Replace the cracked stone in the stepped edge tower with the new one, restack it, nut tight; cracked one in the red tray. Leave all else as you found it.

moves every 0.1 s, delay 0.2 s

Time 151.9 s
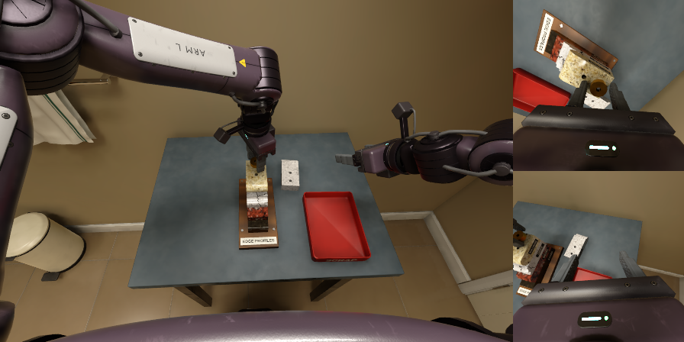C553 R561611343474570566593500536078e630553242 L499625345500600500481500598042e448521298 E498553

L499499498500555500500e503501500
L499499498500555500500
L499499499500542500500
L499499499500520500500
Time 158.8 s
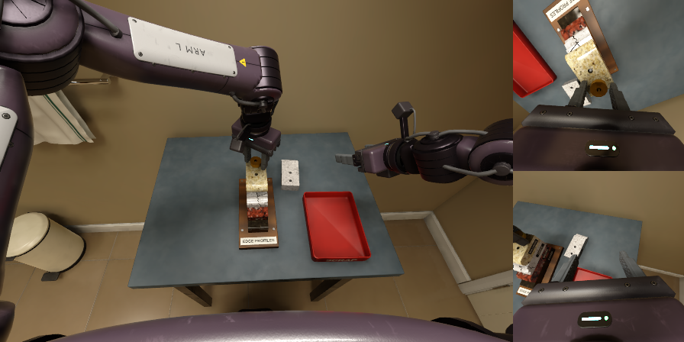C553 R561611343474570566593500536078e630553242 L499625345500600500427500568042e448520297 E498553

L499499499500555500500e501503501
L499499499500555500500e501503501
L499499499500555500500e503501500
L499499499500555500500e505499499
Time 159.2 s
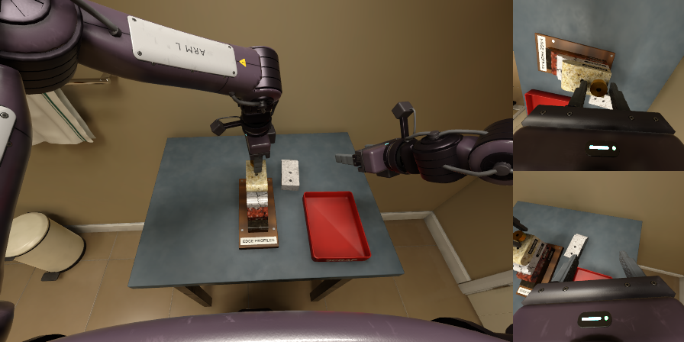C553 R561611343474570566593500536078e630553242 L499625345500600500502500600042e448521298 E498553

L499499498500551500500
L499499498500531500500
L499499499500510500500
hold
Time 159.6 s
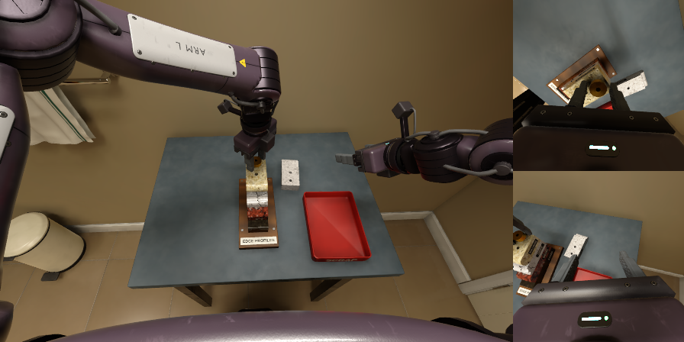C553 R561611343474570566593500536078e630553242 L499624345500600500571500570042e449518296 E498553

hold
L498499499500500500460
L498499498500500500460
L499499498500500500460
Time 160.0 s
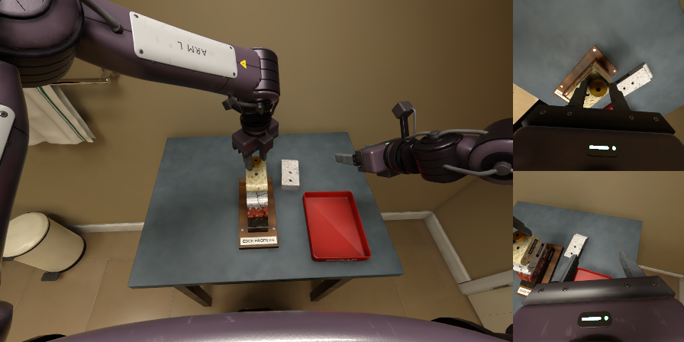C553 R561611343474570566593500536078e630553242 L499624345500600500574500567042e450518296 E498553

hold
L499499499500500500471
hold
L499499499500496500500
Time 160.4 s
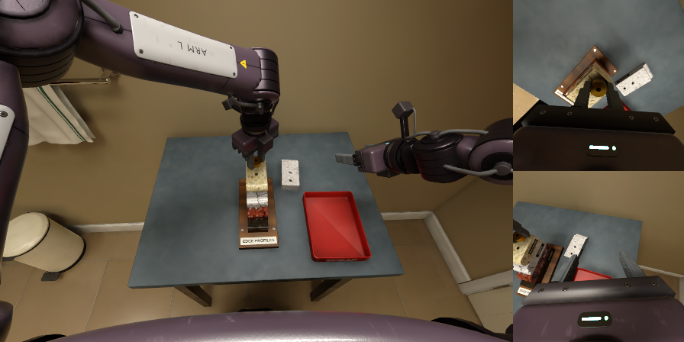C553 R561611343474570566593500536078e630553242 L499624345500600500574500567029e450518296 E498553

L499499499500476500500
L499499499500455500500
L499499499500447500500
L499499499501446499500
L499499499501445500500
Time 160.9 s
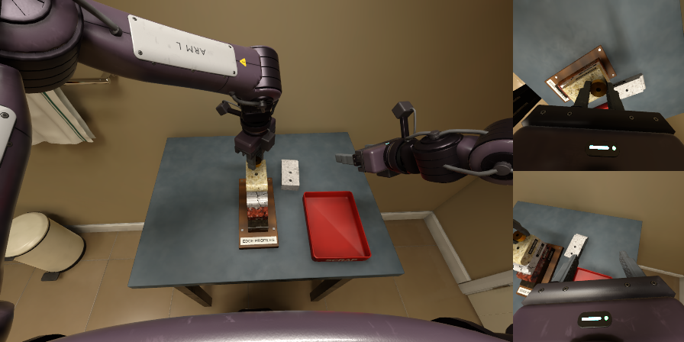C553 R561611343474570566593500536078e630553242 L499624345500600500536500593029e447522298 E498553

L499499499500445500500
L499499499501445499500
L499499499501445500500
L499499499500445500500
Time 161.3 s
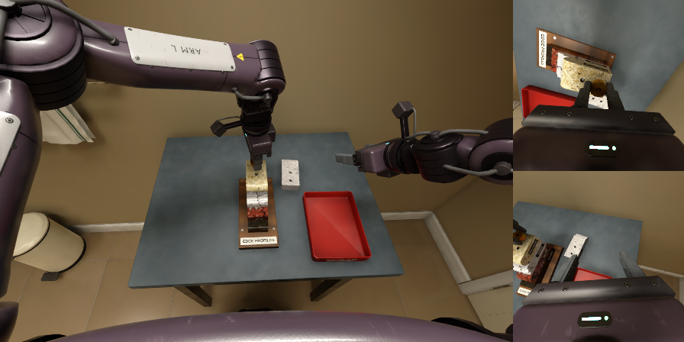C553 R561611343474570566593500536078e630553242 L499624345500600500455500589029e443529301 E498553

L499499499501445500500e500507502
L499499499501445500500e502500500
L499499499500445500500e503500500
L499499499501445500500e503500500
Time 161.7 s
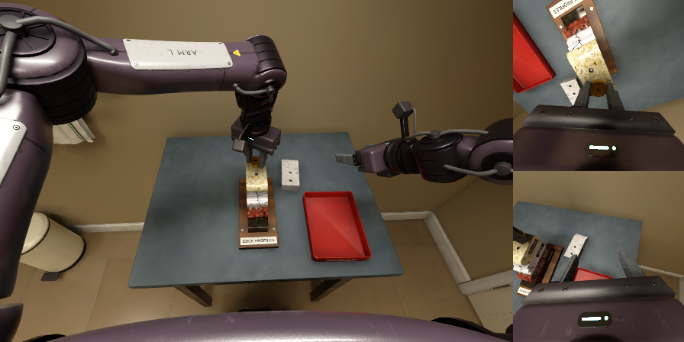C553 R561611343474570566593500536078e630553242 L499624345500600500403500525029e442533302 E498553

L499499499501445500500e503500500
L499499499500445500500e503501500
L499499499500445500500e503501500
L499499499500445500500e503500500
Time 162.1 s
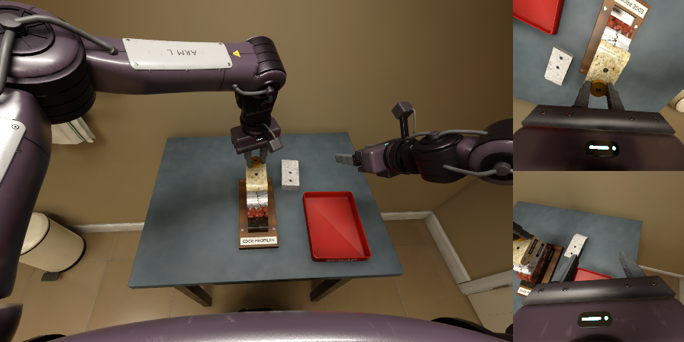C553 R561611343474570566593500536078e630553242 L499624345500600500423500436029e442532302 E498553

L499499499500445500500e503503501
L499499499500445500500e503501500
L499499499500444500500e503501500
L499499499500444500500e503500500
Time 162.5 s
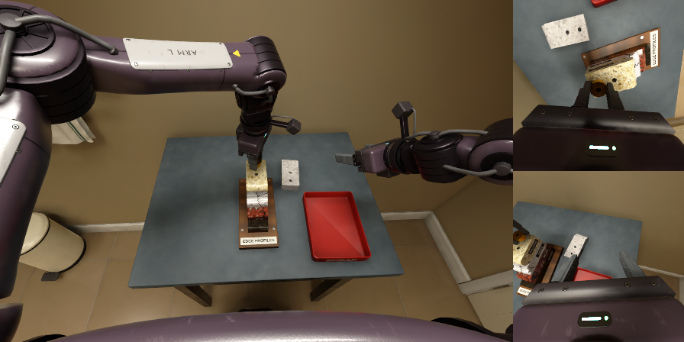C553 R561611343474570566593500536078e630553242 L499624345500600500487500401029e442532302 E498553

L499499499500445500500e503499500
L499499499500445500500e503503501
L499499499500445500500e502504501
L499499499500445500500e501505501
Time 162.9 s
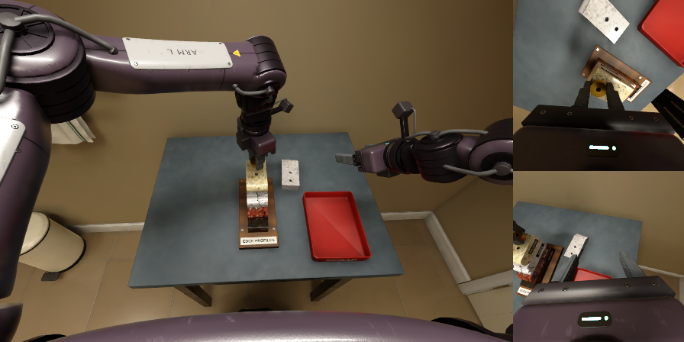C553 R561611343474570566593500536078e630553242 L499624345500600500565500424029e442533302 E498553

L499499499500449500500
L499499499500468500500
hold
hold
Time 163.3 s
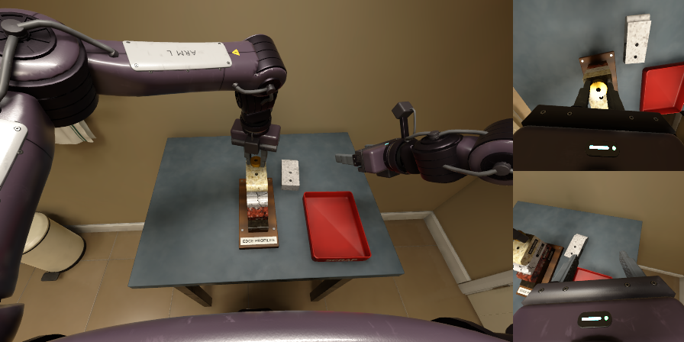C553 R561611343474570566593500536078e630553242 L499624345500600500600500492029e441535303 E498553

hold
L499499499500500500513
hold
hold
hold
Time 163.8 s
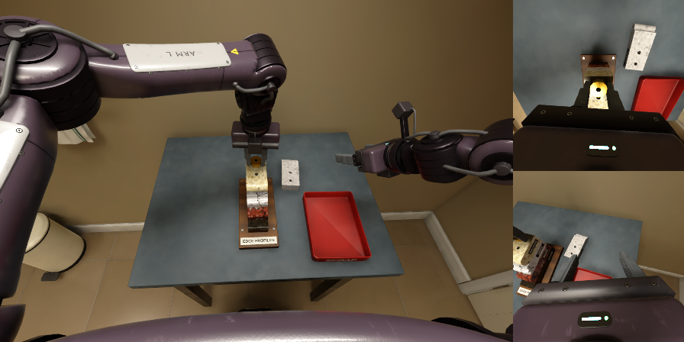C553 R561611343474570566593500536078e630553242 L499624345500600500600500496029e441536303 E498553

L498500498
hold
L499500498500513500500
L499499498500535500500
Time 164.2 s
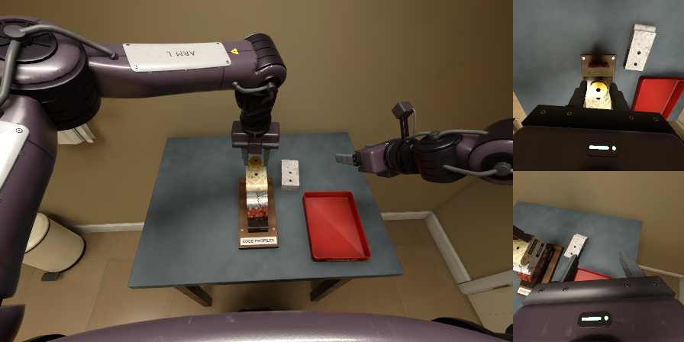C553 R560611343474570566593500536078e630553242 L499624345500600500600500496042e441536303 E498553

L499499498500551500500e507485496
L499499498500555500500
L499499498500555500500
L499499499500556500500
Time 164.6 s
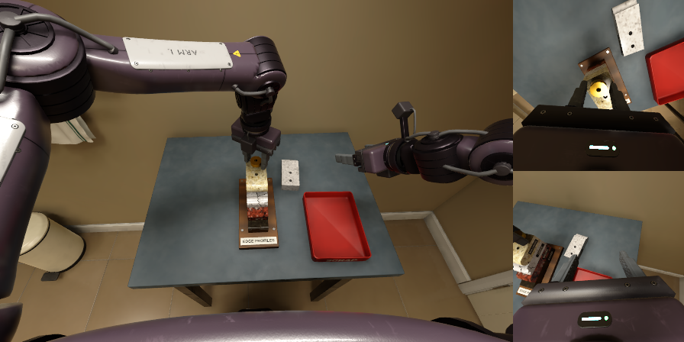C553 R561611343474570566593500536078e630553242 L499624345500600500575500434042e443530301 E498553

L499499499500556500500e510486495
L499500498500556500500
L499499498500556500500
L498499499500555500500
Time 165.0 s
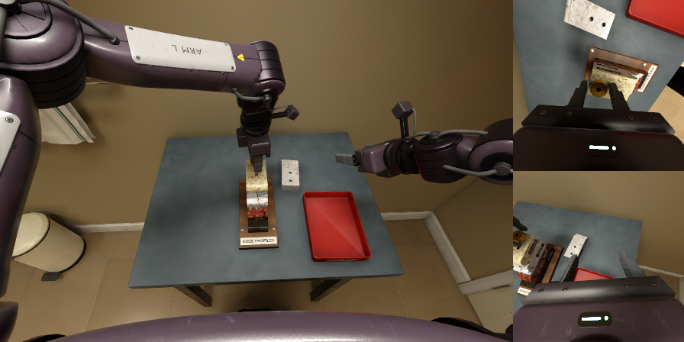C553 R561611343474570566593500536078e630553242 L499625345500600500499500400042e446524299 E498553

L499499499500555500500e507495497
L499499499500556499500e504498499
L498499499500556499500e502500500
L498499499500555500500e502502500
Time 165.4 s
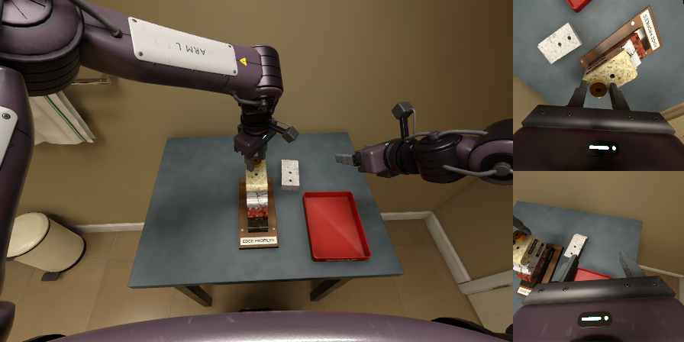C553 R560611343474570566593500536078e630553242 L499624345500600500424500435042e448521298 E498553

L499500498501555500500e503503501
L500499498501556500500e502502501
L499499498500556500500e503502501
L498500499500556500500e503502501
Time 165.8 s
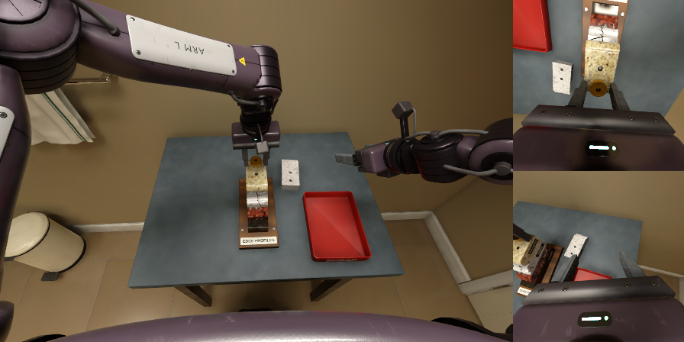C553 R560611343474570566593500536078e630553242 L499624345500600500403500526042e448520297 E498553

L499500499500556500500e503502501
L499499499500555500500e503501500
L499499499500555500500e503501500
L499499498500556500500e503502501
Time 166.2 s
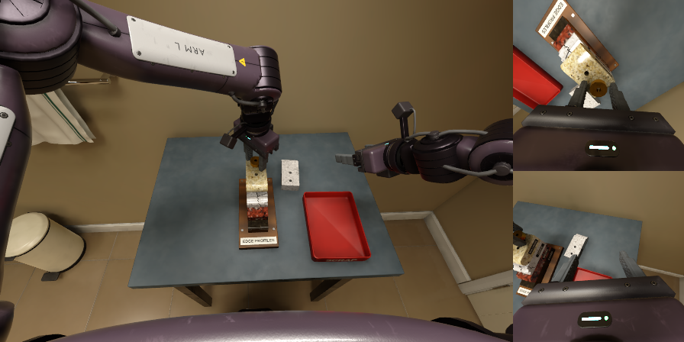C553 R561611343474570566593500536078e630553242 L499624345500600500447500585042e448520297 E498553

L499499498500543500500e501504502
L499499499500520500500
L498499499500505500500
hold
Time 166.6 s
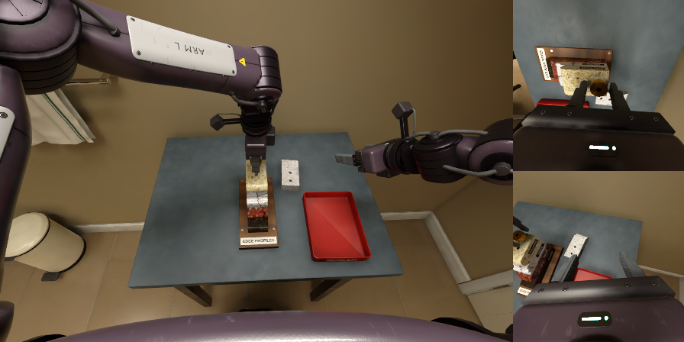C553 R561611343474570566593500536078e630553242 L499624345500600500505500600042e448521298 E498553

L499500499
L499500499500500500460
L499499498500500500460
L499499498500499500460
L499499499500499500463
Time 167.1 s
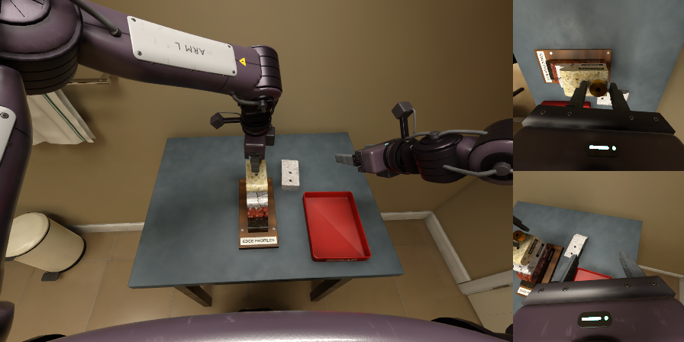C553 R560611343474570566593500536078e630553242 L499624345500600500505500600042e448520298 E498553

hold
hold
L499500499500488500500
L499500499500467500500
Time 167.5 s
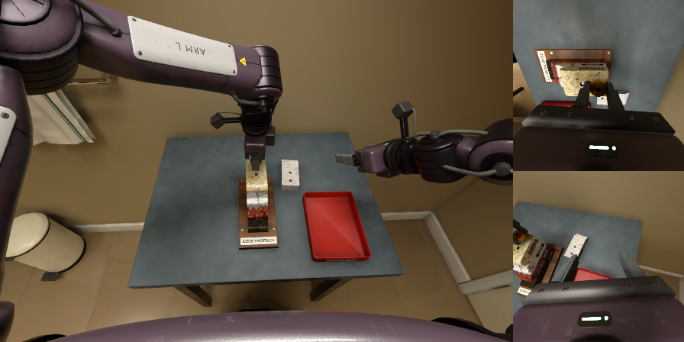C553 R561611343474570566593500536078e630553242 L499624345500600500504500600029e448521298 E498553

L499500499500452499500
L499499499500448499500
L499500499500447500500
L499500499501447500500
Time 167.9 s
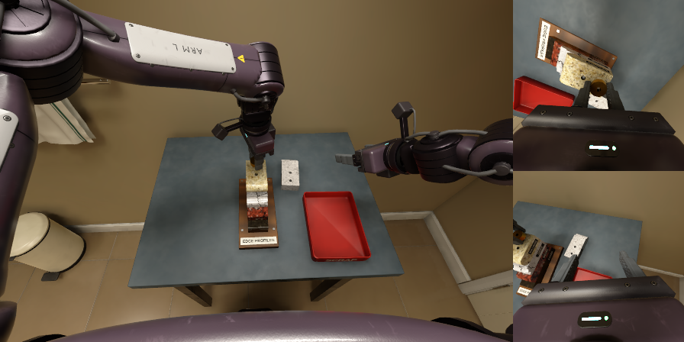C553 R561611343474570566593500536078e630553242 L499624345500600500444500583029e445526300 E498553

L499500498501447500500
L499500498501447500500
L499500498501447500500e501507502
L499500498500447500500e501502500
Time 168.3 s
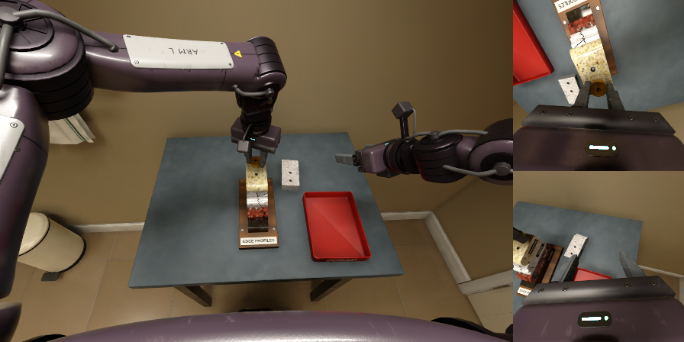C553 R561611343474570566593500536078e630553242 L499624345500600500401500516029e442532302 E498553

L499500498500447500500e503501500
L499500498500448500500e503500500
L499500498500448500500e503500500
L499499499500447500500e503501500
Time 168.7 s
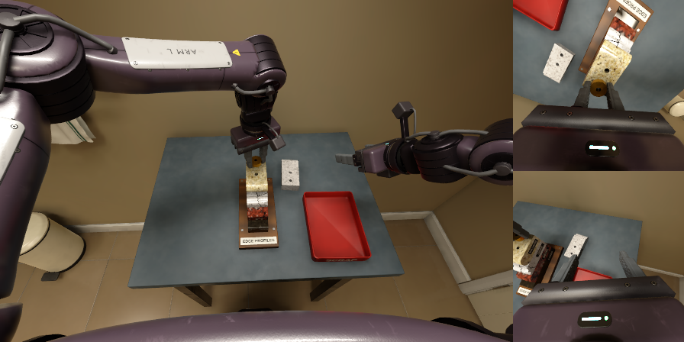C553 R561611343474570566593500536078e630553242 L499624345500600500427500432029e442532302 E498553

L499500499500447500500e502501500
L499500499501447500500e503502501
L499500499500447500500e503503501
L499500499500447500500e503504501
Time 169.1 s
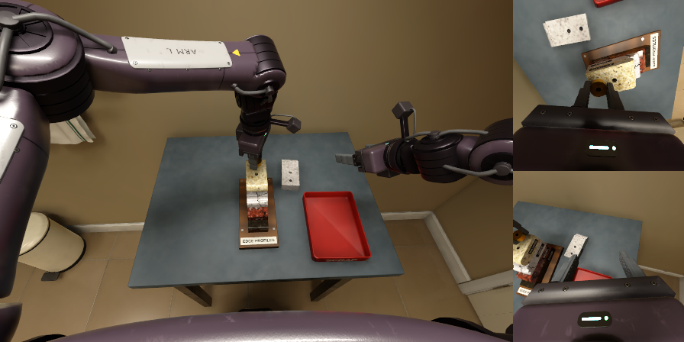C553 R561611343474570566593500536078e630553242 L499624345500600500489500401029e442532302 E498553

L499500499500447500500e503501500
L499500499500447500500e503501500
L499499499500459500500e504499500
L499497499500481500500
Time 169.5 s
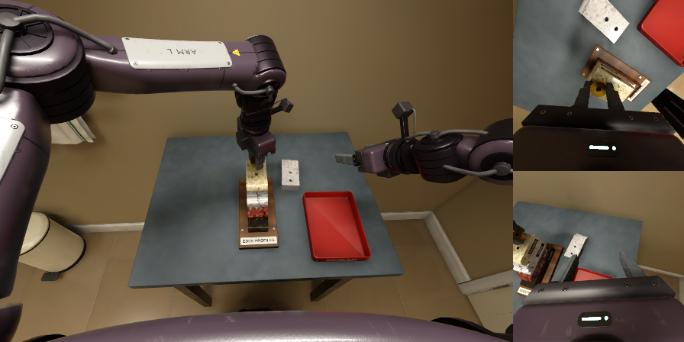C553 R561611343474570566593500536078e630553243 L499624345500600500565500424029e442532302 E498553

L499496498
hold
hold
hold
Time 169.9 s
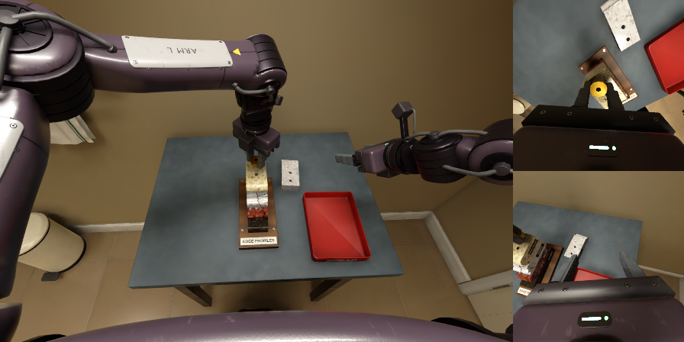C553 R561611343474570566593500536078e630553242 L499623345500600500577500436029e442532302 E498553

R491500497499501500500 L499494499
R480501496499503500500 L499490499
R467502495500505499500 L498484499e504488496
R458503494500506499500 L496478498501499500500e502480493
R452504493499507500500 L487473496503496499500e486480492
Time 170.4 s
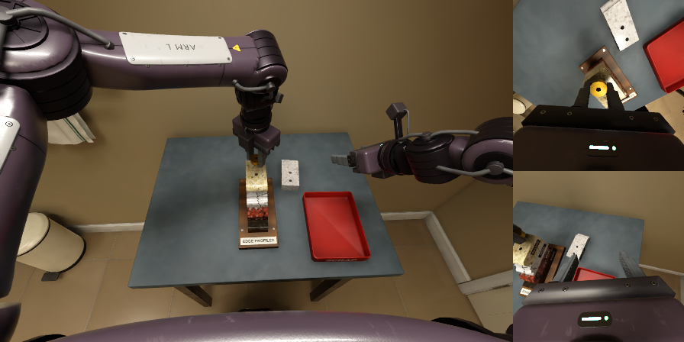C553 R555612342477571566594501533078e628563250 L499621345500600500576500436029e442528301 E498553

R451504493499508500500e460542560 L477473493504494497500e469484491
R459502494499506499500e463522553 L473481493505494497500
R468500495500504499500e471504541 L474490493505494497500
R475501495500504500500e477487536 L477495493505494497500
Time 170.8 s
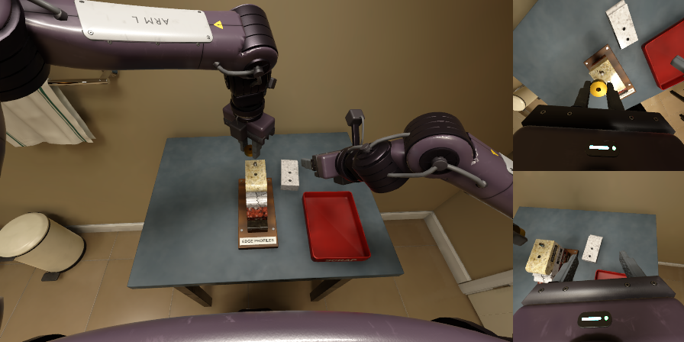C553 R533614339484572568598501522078e614579273 L491609343503600506581502441029e430521296 E498553

R477501495499503500500e479467538 L479495493505494498500
R475501495499503500500e475451541 L478494493505494498500
R474502495499504500500e468446540 L475494493505493497500
R473502495499505499500e459449537 L472494493505493496500
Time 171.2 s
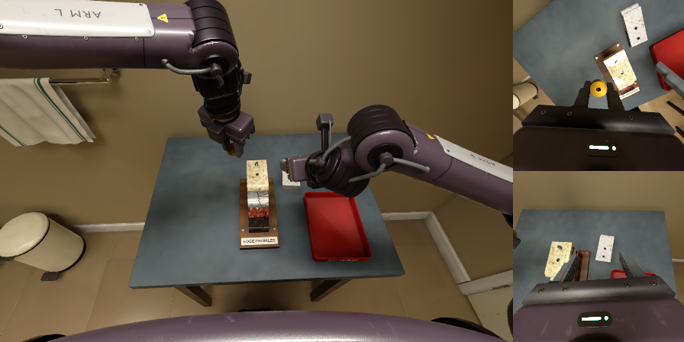C553 R524614338487572568598501518078e604567290 L483607341505599513586503449029e416520292 E498553

R471502495499505499500e452453530 L470494492505493496500
R464502494499505500500e440453526 L462492490507491495500
R462503493499506500500e435458519 L455490489509488494500
R470502493499505500500e447470509 L452489488510487493500
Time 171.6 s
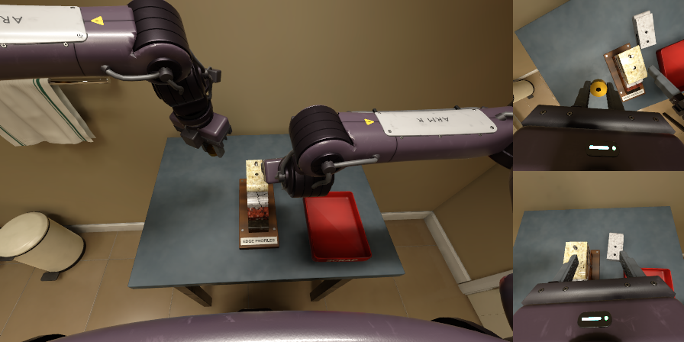C553 R511616336493573568599500511078e582545304 L470605338509597522591501459029e400521282 E498553

R481501494499503500500e468483503 L452489487510488493500
R492500496e483490500 L454489487509488494500
R499500498e493493499 L455489488509488494500
R501500499500500500500 L455489489509489493500
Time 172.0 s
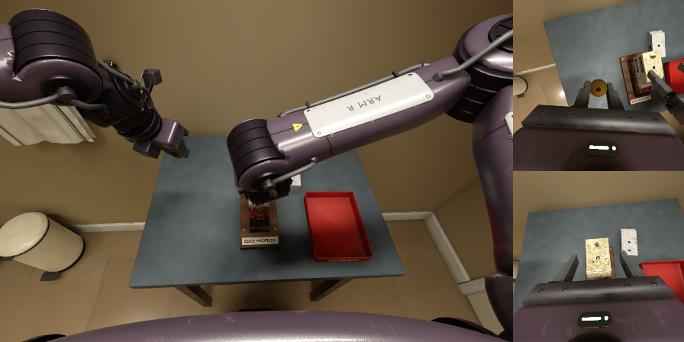C553 R501617335497574568600500505078e566534306 L450600333514591539597496476029e380530260 E498553

L453488489510489492500
R500499499 L451488488510488492500
L452489487509488492500
L456489489509490492500
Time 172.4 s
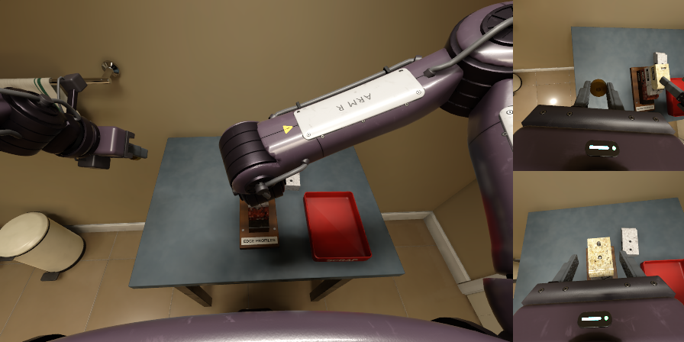C553 R500617335497574568600499504078e564533306 L428596328516582555599486492029e369550232 E498553

L461490490508491493500
L471492492506493495500
L483495495504496497500
L493497498
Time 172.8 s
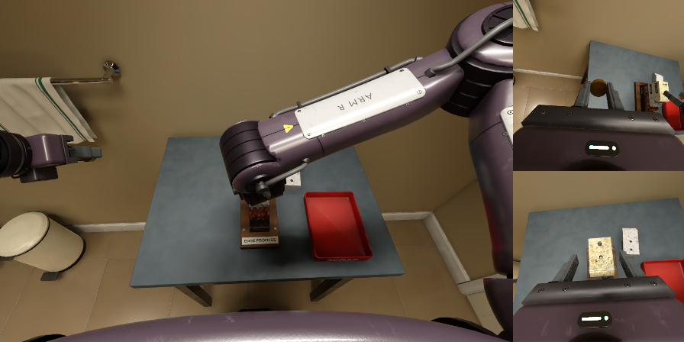C553 R500617335497574568600499504078e565533307 L408591324515572568597474505029e373566213 E498553

hold
L501499499
hold
hold
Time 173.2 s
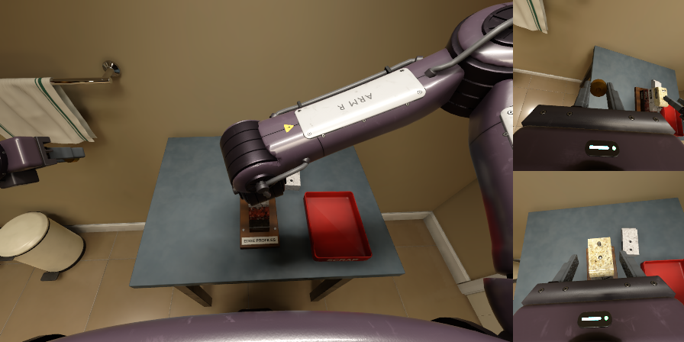C553 R500617335497574568600499504078e565533307 L406591324515571569596473506029e373568211 E498553

hold
R502499498 L503498499
R503499498 L504498499
R503499499
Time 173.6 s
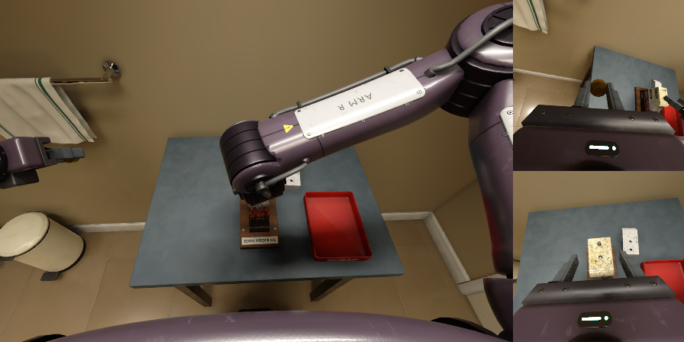C553 R500617335497574568600499504078e565533307 L406591324515571569596473506029e373568211 E498553

hold
hold
R501507501e497498500
R501516504e491494499
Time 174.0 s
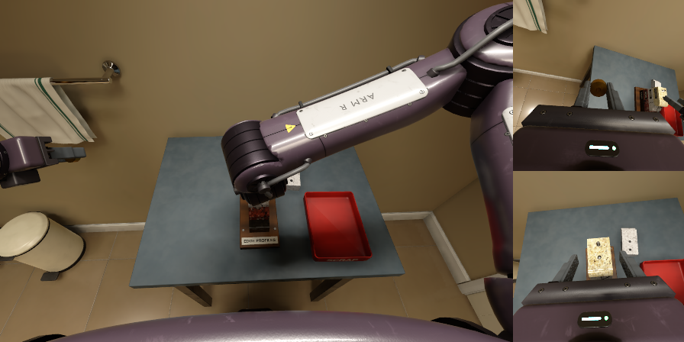C553 R501617335497574568600499504078e565533306 L406590324515571569596473506029e373567211 E498553

R501523508e491497500
R501525509e494506502
R501522507500500501500 L502499499
R502517504
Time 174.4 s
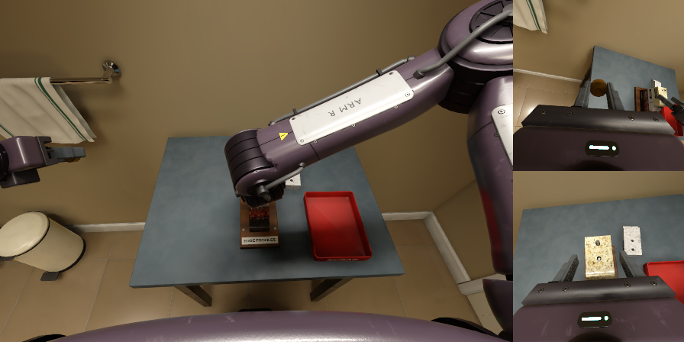C553 R501626339498574568600499504078e562533307 L406590324515571569596473506029e373567211 E498553

R502508502
R501502499
hold
hold
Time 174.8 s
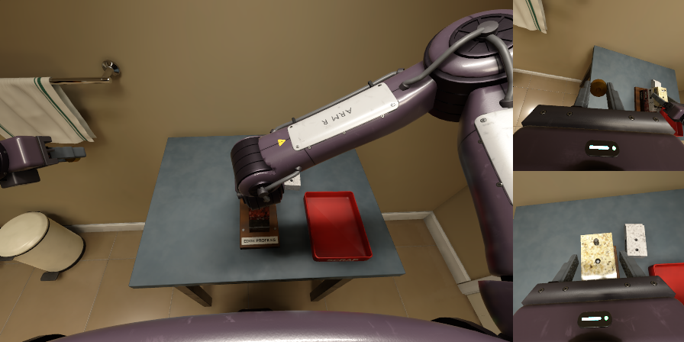C553 R501631340497574568600500504078e562536307 L407590323515571569596473506029e373567211 E498553

R501499499501500500460
R501499499501500500460
R501500499500500500460
hold
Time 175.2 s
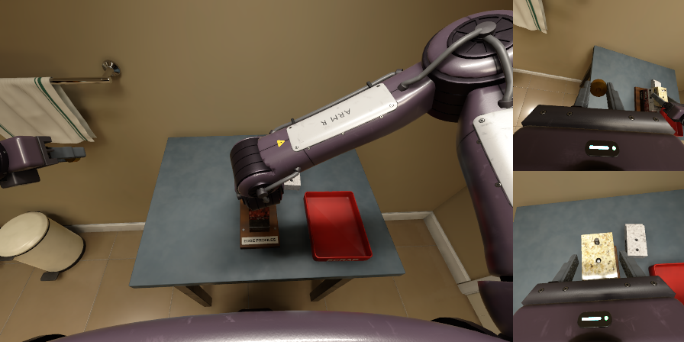C553 R501631340497573568600500504078e561536307 L407590323515571569596473506029e373567211 E498553

R502499499500500500460
R502499499500500500460
R501499499500500500490
R501499499500500500490
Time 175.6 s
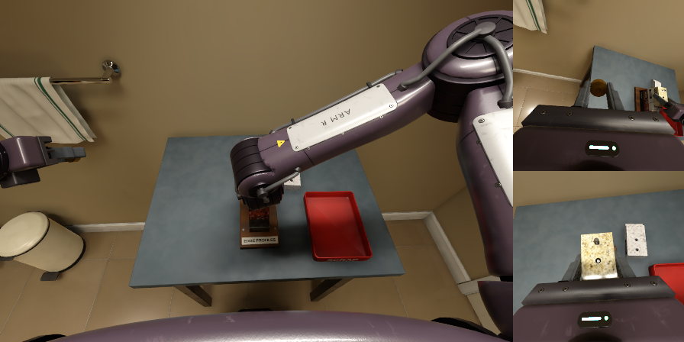C553 R501631340497573568600500504056e562536307 L407590323515571569596473506029e373567211 E498553

R501497499500500500490
R501490499
R501480499
R501471498
R504467499e507477493
R519475506e521477490
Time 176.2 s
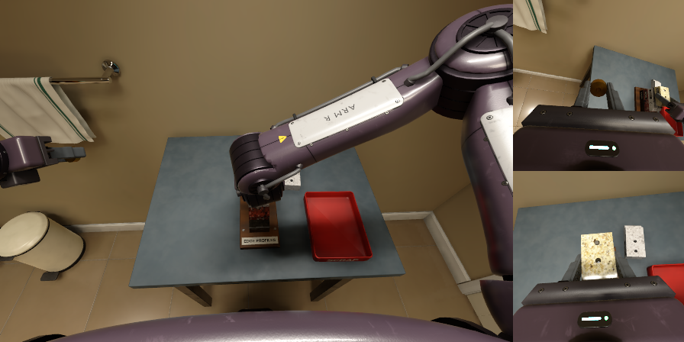C553 R501625340497574568600500505056e563532306 L407590323515571569596473506029e373567211 E498553

R536486513e539488489
R546499517e550501488
R550508519e550505485
R549516519e546510484
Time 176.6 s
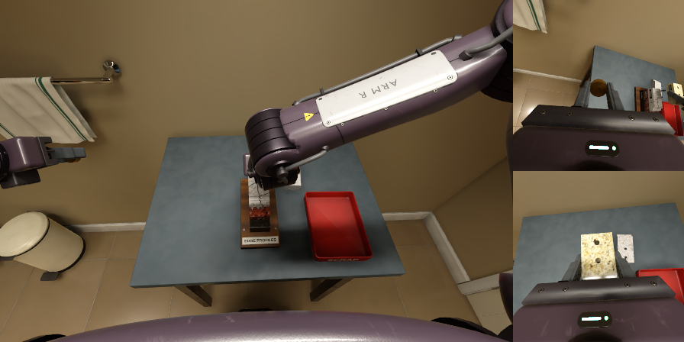C553 R511617344497573568600500505056e579527302 L407591323516571569596473506029e374567211 E498553

R545521517e545520483
R543524515e546532481
R543525516e546539476
R544525516e540537474
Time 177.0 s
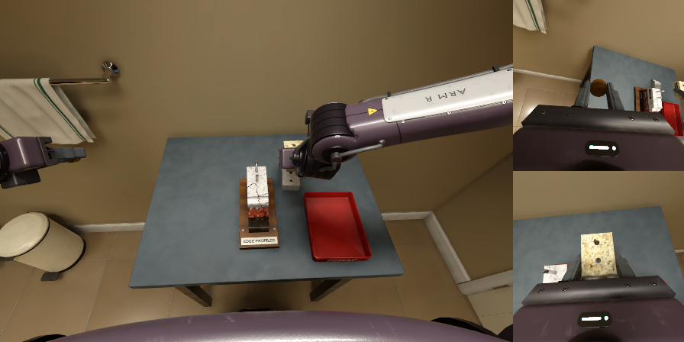C553 R531626353497574568600500504056e599535293 L406590323515571569596473506029e373568210 E498553

R545526516501500501500e533532474
R544525516e524523477
R542525516e517520481
R538525515e511519486
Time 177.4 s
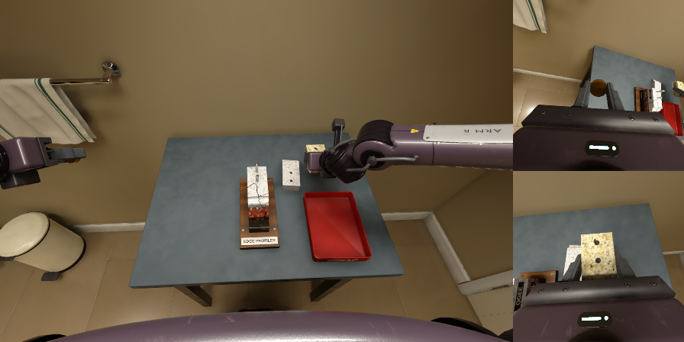C553 R550638361497573568600500504056e614549282 L406590323515571569596473506029e373568210 E498553

R532526512
R520523508
R509520504
R502516500
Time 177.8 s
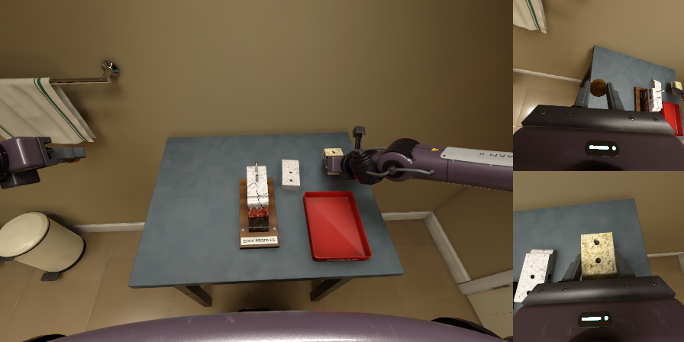C553 R566650367497573568600500504056e617555278 L406590323515571569596473506029e373567211 E498553

R499512498
R499505498
hold
hold
